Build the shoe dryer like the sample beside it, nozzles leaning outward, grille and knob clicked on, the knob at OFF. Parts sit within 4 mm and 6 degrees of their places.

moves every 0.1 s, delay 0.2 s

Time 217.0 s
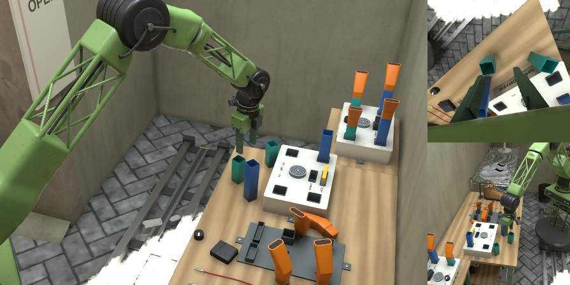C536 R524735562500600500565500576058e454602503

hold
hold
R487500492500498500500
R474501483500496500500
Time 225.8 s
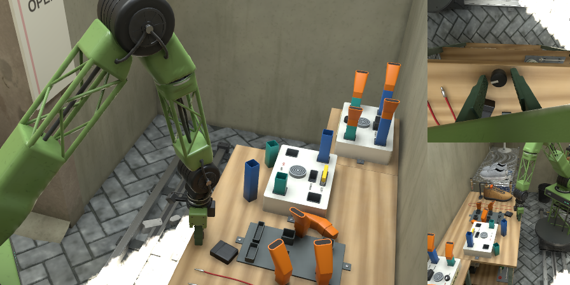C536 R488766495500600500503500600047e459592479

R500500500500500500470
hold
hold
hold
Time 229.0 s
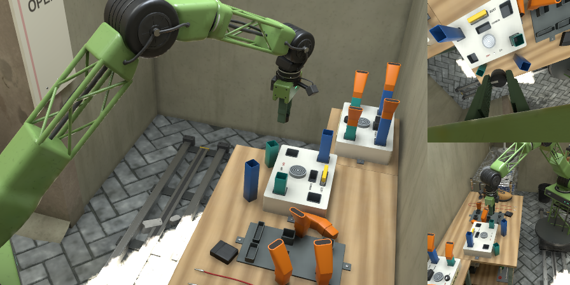C536 R551702552499600499460499408029e460599491

R502563501500498500500
R500559500
R500553500
R500538500
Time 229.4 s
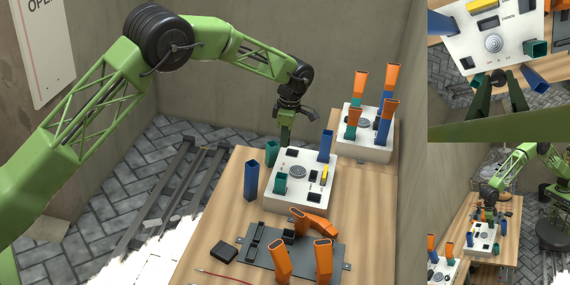C536 R553728554500600500469499405029e468610496

R500523500
R500511500
R500505500
hold
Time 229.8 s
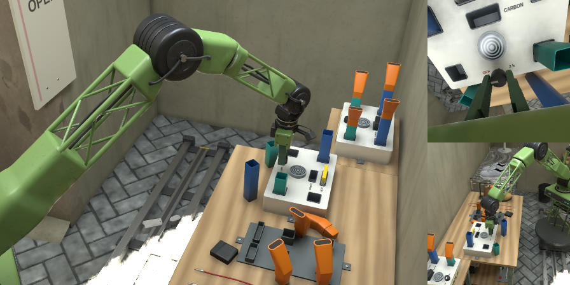C536 R553743554500600500469500405029e472617499

hold
R499508500
R499516500500501500500
R500520500
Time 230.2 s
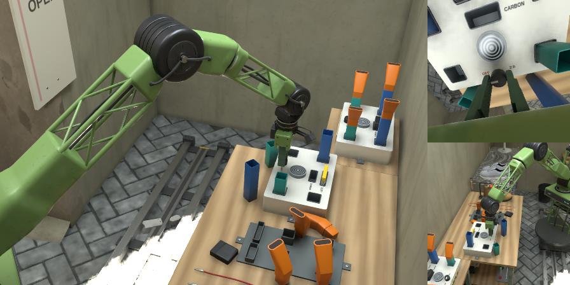C536 R553744554500600500469500405029e473618499

R500517500
R500516500
R500516500
R500517500
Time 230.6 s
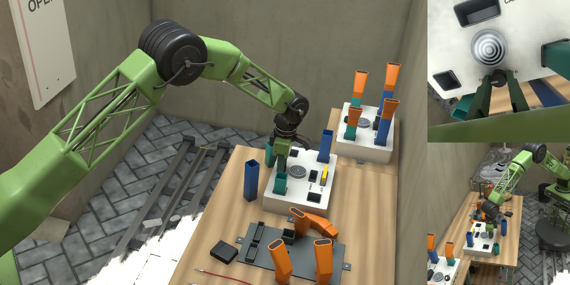C536 R553751554500600500468500405029e475621501

R500516500
R500511500
R500505500
R500500500
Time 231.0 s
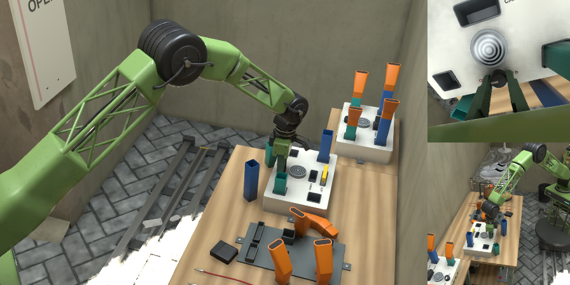C536 R553751554500600500468500405029e475621501

R500495500
R500494500
hold
hold
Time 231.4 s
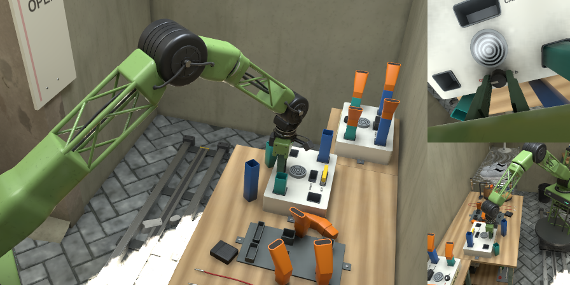C536 R553751554500600500468500405029e474621501

R500494500500500500518
hold
hold
hold
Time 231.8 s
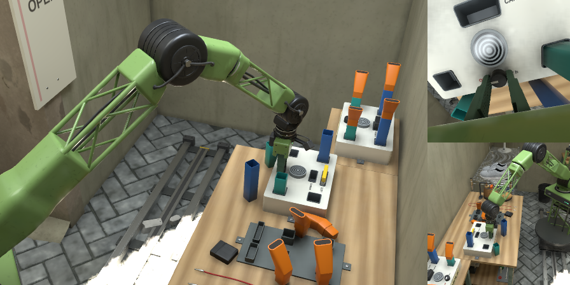C536 R553750554500600500468500405034e474621501

hold
hold
R500493500
R500478500
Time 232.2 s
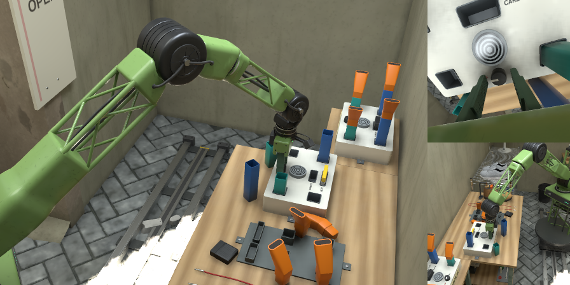C536 R553749554500600500468500405047e474620500

R498461498
R495448495500501499500
R487449486498502495500
R476460474497504491500
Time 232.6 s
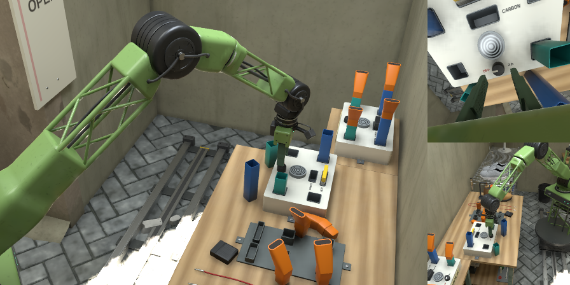C536 R553737553500600500468500405047e471616499

R467475465496505488500
R461488459495505487500
R459496458494506486500
R460499458494506486500
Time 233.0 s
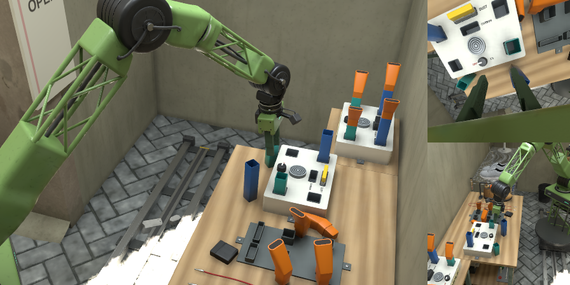C536 R539722539517598494461501408047e452591489

R461500459494505487500
R464500461494505488500
R466500463494506489500
R466499463493506489500
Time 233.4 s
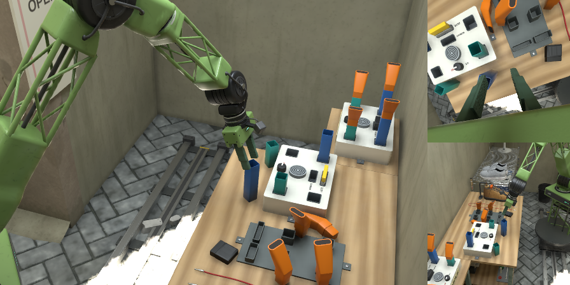C536 R524722523534593486455503411047e440581484

R465499463493505489500
R464500462493505488500
R463504460493506488500
R463510462493506489500
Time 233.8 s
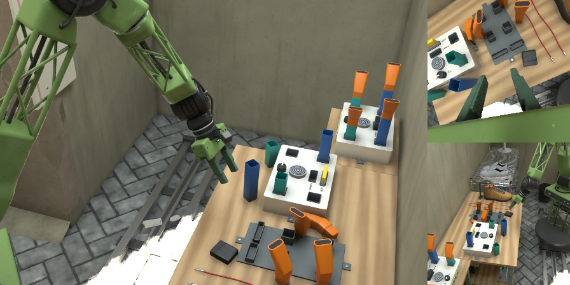C536 R509721507547584475449503414047e429573481

R468526466493506490500
R476542474494505492500
R487552486496503496500
R494549493
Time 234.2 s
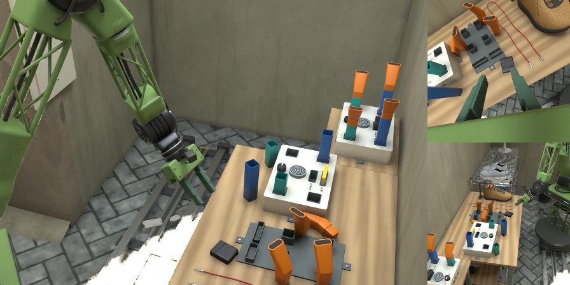C536 R494729491558573463442505418047e426573484

R499537498499500500500
R499523500
R499511500
R500505500
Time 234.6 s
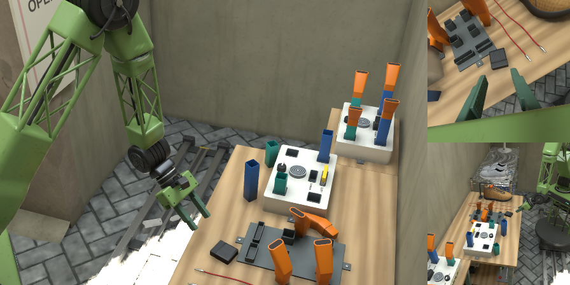C536 R492747488559570461441504419047e439587498

hold
hold
hold
R500500500500500500519
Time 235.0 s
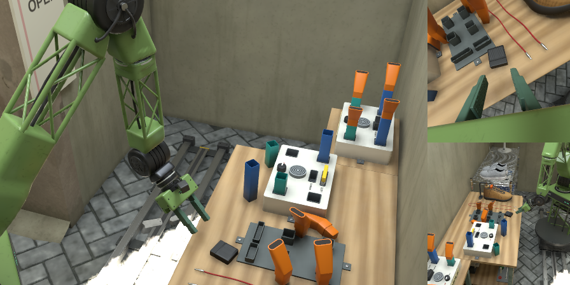C536 R492749488559571461441504419047e441590501

hold
hold
hold
R502501499
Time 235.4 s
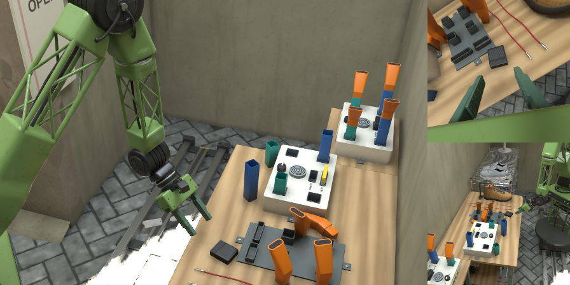C536 R492749488559571461441504419066e441590501

R508508497498501501500
R513514494497501503500
R514517492
R512514491
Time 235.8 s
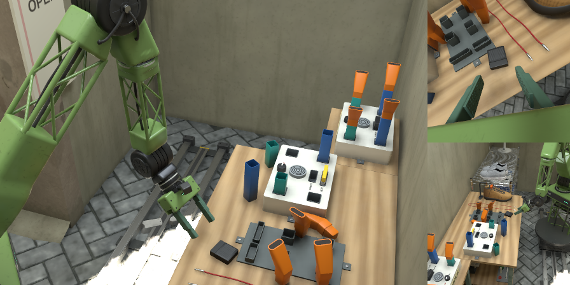C536 R494751488558570459441502419066e442592501

R509512493
R508509495
R506507496
R506508496
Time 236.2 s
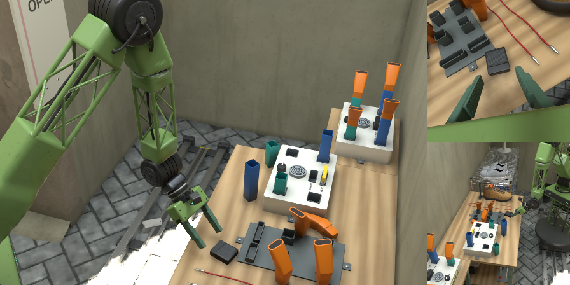C536 R499757484557571458441500420066e450597501

R506507495
R506507495
R505507496
R504506497
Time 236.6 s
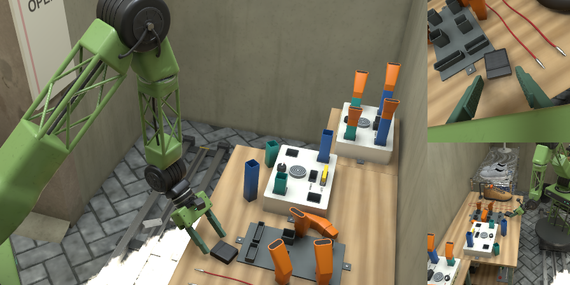C536 R501760482557571458441500420066e454600500

hold
hold
R500500500500500500474
hold
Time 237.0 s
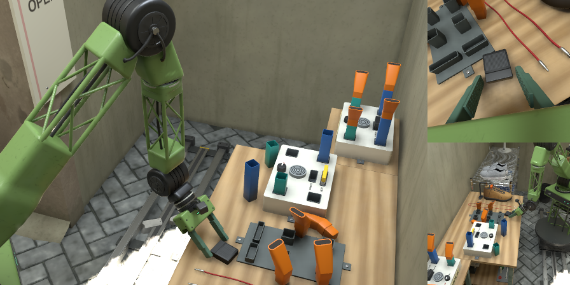C536 R503762481557571458441500420066e457602500

hold
hold
hold
hold
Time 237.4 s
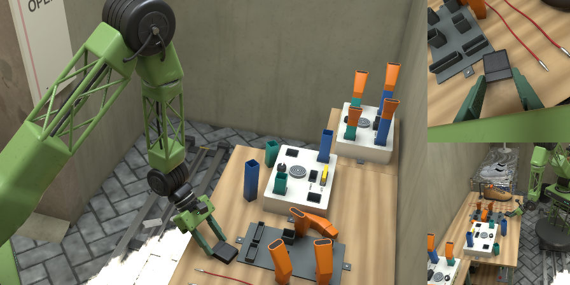C536 R503762481557571458441500420051e457602500

hold
R500491500
R501476501500501500500
R503472503502506502500
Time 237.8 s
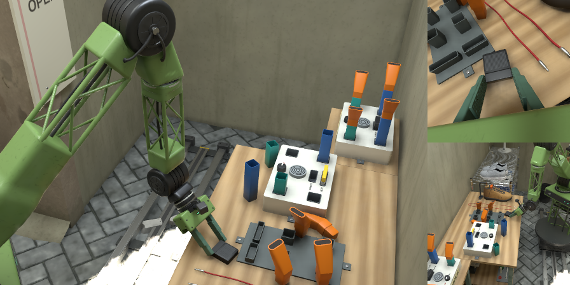C536 R503762481557571458441500420051e457602500

R508479507504512505500
R511485511505515507500
R511487513507517507500
R512488513508518506500
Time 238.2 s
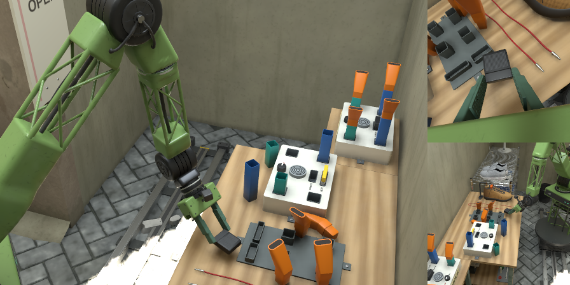C536 R505752483548575455431500427051e451594494

R513489514508518506500
R513488516509519505500
R514487517511521505500
R516486518512522505500
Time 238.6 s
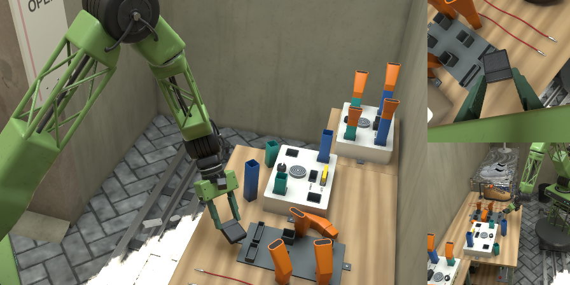C536 R511746491526585454413500452051e451590488

R518484522514525504500
R521481526516528503500
R524479528517530502500
R526479529518530500500
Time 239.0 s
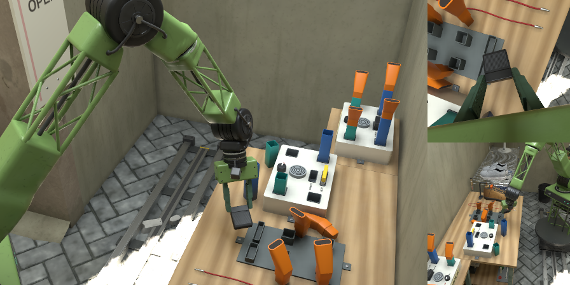C536 R518740499507593464402501482051e453590484

R527479530518531498500
R529477529517532496500
R531477529517532494500
R531477529516531491500
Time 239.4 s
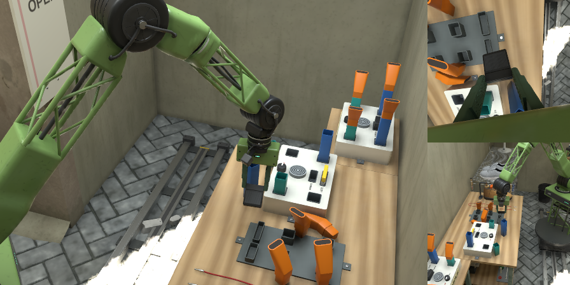C536 R529730511497599489404500528051e456589477

R533477528515531489500
R533476527514532488500
R532478524511530488500
R528480521509526488500
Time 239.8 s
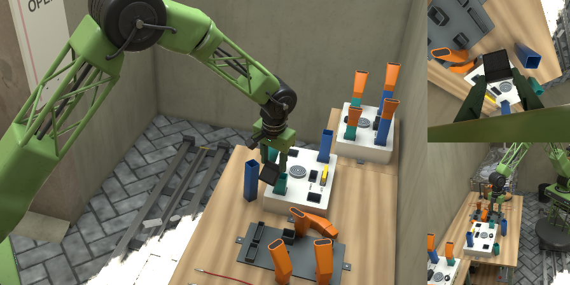C536 R544720524511599511427500568051e456587474

R526483518507524488500
R523484515505521489500
R521485514504519490500
R519486512503518490500
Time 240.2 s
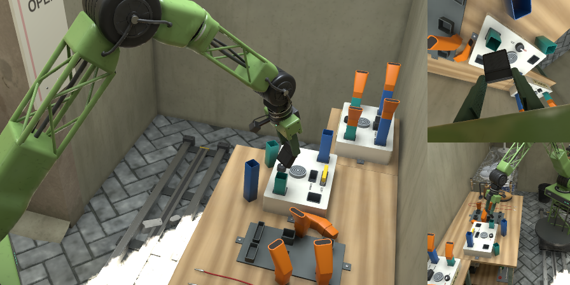C536 R556711533532593515458500591051e453586476

R518486510502516490500
R517487510501516490500
R518488510501517491500
R519487510500517490500
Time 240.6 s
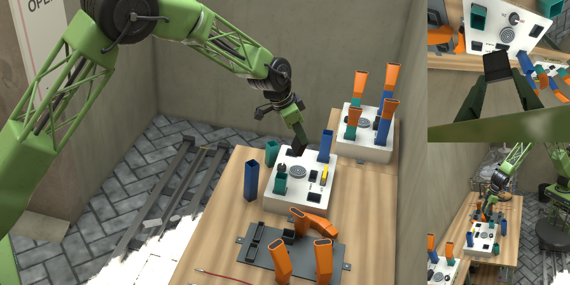C536 R564705538548587508483500599051e452587480

R519489510500518490500
R520497511499519489500
R521507511498520488500
R518521509498517489500
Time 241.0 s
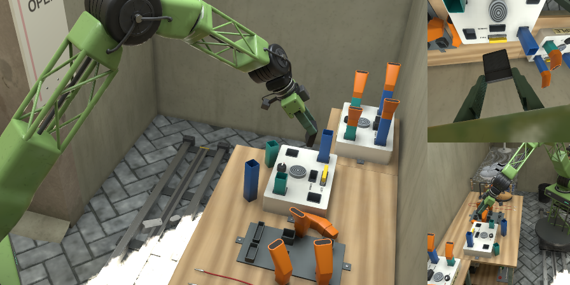C536 R572700542560580494510500600051e452590487

R511540505499511493500
R505555502499506497500
R502558501
R500547500
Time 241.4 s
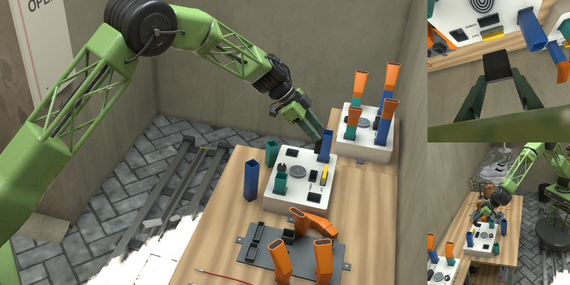C536 R579713545567571479530500595051e458603499

R499532500
R499517499
R499507500
R500503500
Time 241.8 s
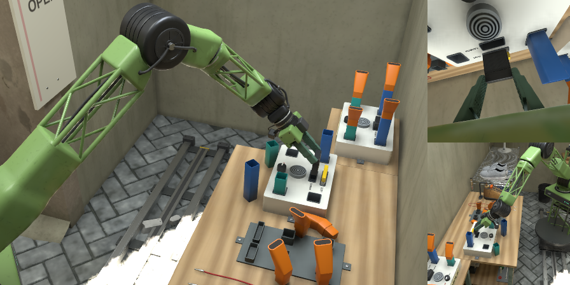C536 R579731546567571478531500595051e465613504

hold
hold
R500508500501500502500
R499516500501500503500
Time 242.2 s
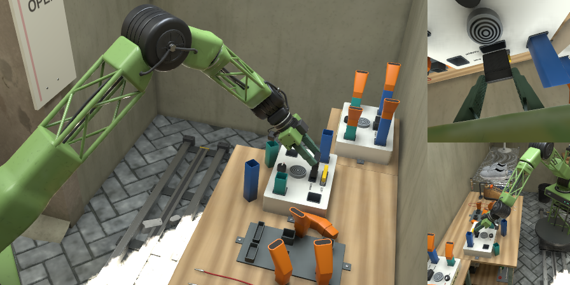C536 R579732546567571478531500595051e465614505

R500519500
R500517500500500501500
R500518500
R500522500
